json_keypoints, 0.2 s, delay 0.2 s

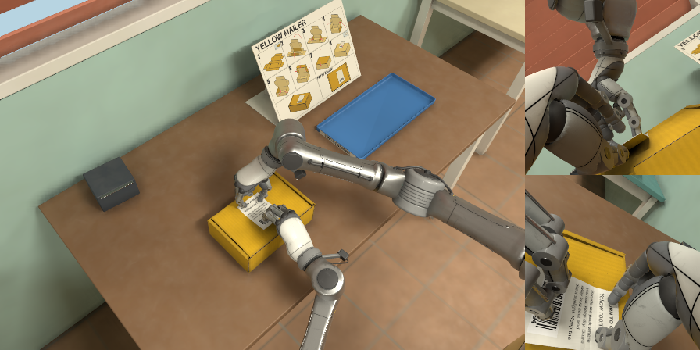R 794 5 875, 0 1 -100, 38 93 1, 18, tips 15 26 134, 17 74 134, 7 47 80, -11 44 71. L 706 0 890, 82 -11 -56, -56 7 -83, 14, tips 16 -33 134, 25 -64 135, 6 -64 135, -11 -62 131. Base. Camera 264 460 1901, 45 -42 -79, -68 -73 0
{"right": {"points": [793.4, 4.7, 995.3, 786.6, -12.0, 875.2, 800.9, 22.9, 875.4], "thumb": [14.7, 26.5, 133.5], "index": [16.8, 73.6, 134.4], "middle": [6.8, 47.2, 79.7], "ring": [-10.8, 43.5, 70.6]}, "left": {"points": [607.6, 13.3, 956.9, 696.4, 1.3, 875.3, 715.6, -1.1, 903.8], "thumb": [15.7, -33.4, 134.4], "index": [25.1, -64.0, 135.4], "middle": [6.2, -64.0, 135.4], "ring": [-11.2, -61.8, 130.7]}, "base": [0.0, 0.0, 0.000]}

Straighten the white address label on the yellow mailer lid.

{"right": {"points": [793.8, 4.2, 986.9, 789.7, -5.6, 867.0, 797.7, 14.0, 866.9], "thumb": [15.2, 36.2, 132.3], "index": [17.5, 65.8, 133.3], "middle": [6.9, 47.2, 73.6], "ring": [-10.8, 43.6, 65.3]}, "left": {"points": [585.9, 13.6, 959.8, 673.8, 1.6, 876.9, 694.7, -1.1, 908.0], "thumb": [15.3, -31.1, 134.2], "middle": [6.2, -63.9, 135.1], "ring": [-11.3, -65.0, 131.6]}, "base": [-0.2, 0.0, 0.000]}
